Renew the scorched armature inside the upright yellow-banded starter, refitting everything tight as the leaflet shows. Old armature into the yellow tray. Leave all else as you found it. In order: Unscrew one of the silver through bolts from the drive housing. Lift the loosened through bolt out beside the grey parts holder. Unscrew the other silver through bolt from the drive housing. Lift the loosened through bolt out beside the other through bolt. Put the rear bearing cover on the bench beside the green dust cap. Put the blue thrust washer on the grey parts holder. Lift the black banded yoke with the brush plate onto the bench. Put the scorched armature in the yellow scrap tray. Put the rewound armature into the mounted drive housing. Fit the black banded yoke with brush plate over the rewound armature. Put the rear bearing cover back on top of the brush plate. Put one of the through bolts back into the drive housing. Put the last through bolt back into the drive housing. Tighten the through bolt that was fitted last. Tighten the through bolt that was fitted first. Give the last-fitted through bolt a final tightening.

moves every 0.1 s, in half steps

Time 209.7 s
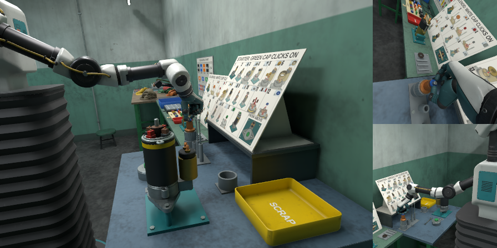C515 R501557485500600500545500589007t517531606i518562607m506545565r490542557l479541552e416498446

Rt500499500i500501500
Rt500497501i500503500
Rt500495501i500505500
Rt500493500i499507500m500499504r500499502l500499502
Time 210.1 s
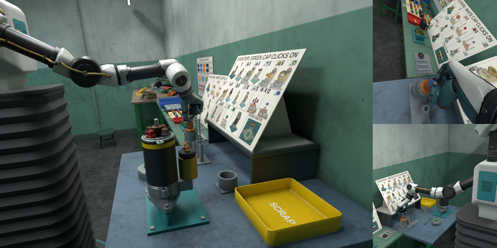C515 R501558485500600500545500589013t517527607i518566608m506544565r490542557l479541553e416498446

Rm500500506r500497504l500500503
Rm500499507r500498506l500499503
Rm500500505l500500503
R497484500m500500503r500501503
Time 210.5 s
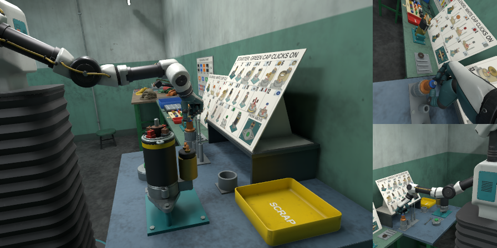C515 R501557485500600500545500590018t517523607i517570607m506544573r490540563l478540557e416498446

R497464500i500501500r500500502l500500502
R497448503m500500501r500500502
R497442503
R496444502l501499502
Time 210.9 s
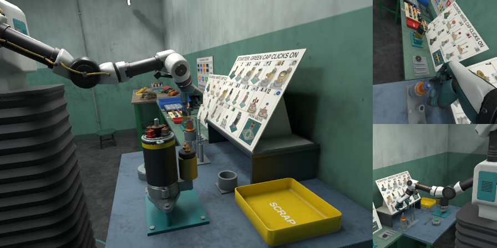C515 R501547485500600500545500590019t517523607i517571607m506544574r490540565l478540558e415499447

R497452500
R497468500
R499484502
hold
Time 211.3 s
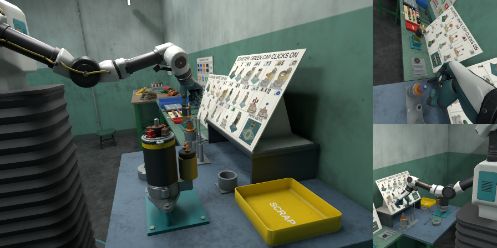C515 R501542485500600500545500589019t517523607i517571607m506544574r490540566l479539560e415499447

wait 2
Rt500499502i499502504m500500502
Rt500493511i500510513m499502516
Rt502480517i503523517m499515537
Rt499471513i503529510m500547545
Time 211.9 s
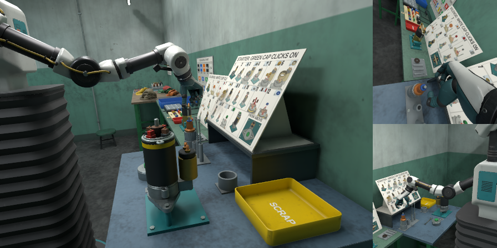C515 R501542485500600500545500590035t518514618i517584622m505546594r490540566l479539560e415498447

Rt499475505i506521502m501558531
Rt498486500i505510500m501540513
Rt498494499m501521501
Rt498497499i501501500
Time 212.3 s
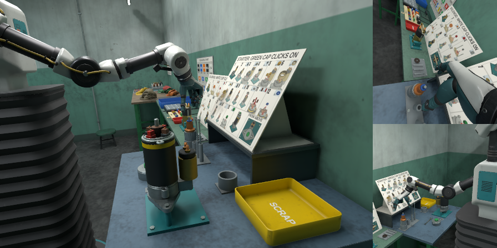C515 R501542485500600500545500590096t516489624i524605624m506602626r490540566l479539560e415498447

hold
Rt500499500
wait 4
Rt500503501i500497501m500497500
Ri500495502m500498500
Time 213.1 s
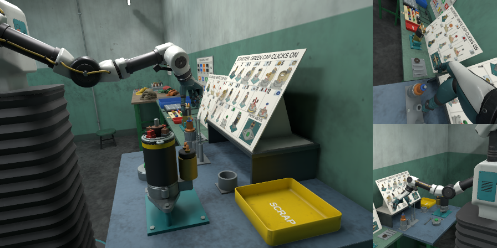C515 R501542485500600500545500589096t515489624i523604625m506605625r490540566l479539560e415498447

Rt500501500i500497501m500498500
Rt500502501i500498501m500498500
Rt500501500i500501500
R496494502i500502499
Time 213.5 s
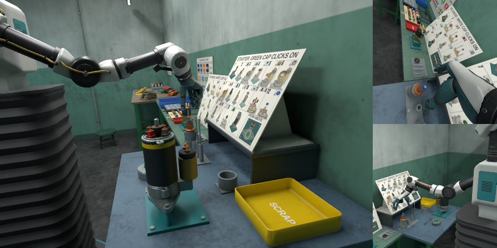C515 R501542485500600500545500589095t516491624i523601626m506603625r490540566l479539560e415498447

hold
R496478502i500502499
R497456500
R494436482
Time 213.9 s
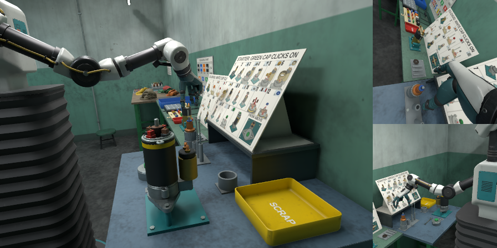C515 R501536484500600500545500589094t515492624i523598627m506602625r490540566l479539560e415498448

R490432457
R483448427
R479468408
R478482397
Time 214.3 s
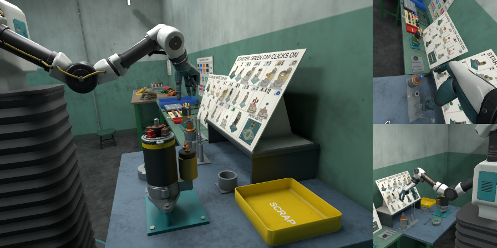C515 R498527468501600500545500589094t515492624i523598627m506602625r490540566l479539560e415503441

R480482395
R478484397
R477486395
R477488395499502502500
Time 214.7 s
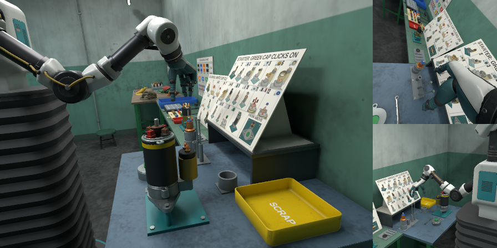C515 R494524446501600500545500589094t515492624i523598627m506602625r490540566l479539560e414509425

R478488397499506502500
R478490397502506501500
R477494395502506501500
R478494397500508500500
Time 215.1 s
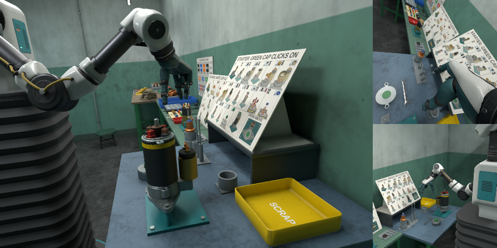C515 R489523423500600500549500587094t515492624i523598627m506602625r490540566l479539560e411511404

R478494397500510500500
R478496397500508500500
R477496398500508500500
R478496397500510500500
